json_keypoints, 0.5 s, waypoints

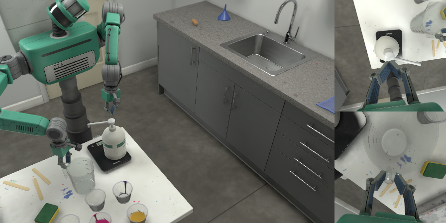R 536 -300 919, 0 -1 -100, 50 -87 0, 23. L 523 -26 1068, 0 -13 -99, 0 -99 13, 0. Base. Camera 1593 -609 2040, -58 51 -63, 66 75 1
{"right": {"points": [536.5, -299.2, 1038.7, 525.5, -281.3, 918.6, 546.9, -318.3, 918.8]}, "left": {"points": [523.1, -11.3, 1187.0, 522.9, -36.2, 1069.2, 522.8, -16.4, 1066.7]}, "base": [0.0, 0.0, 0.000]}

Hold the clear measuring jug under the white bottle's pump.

{"right": {"points": [535.6, -299.0, 1055.3, 530.6, -290.6, 935.2, 540.7, -307.8, 935.3]}, "left": {"points": [523.0, -11.3, 1187.1, 522.8, -36.2, 1069.3, 522.8, -16.3, 1066.8]}, "base": [0.0, 0.1, 0.000]}
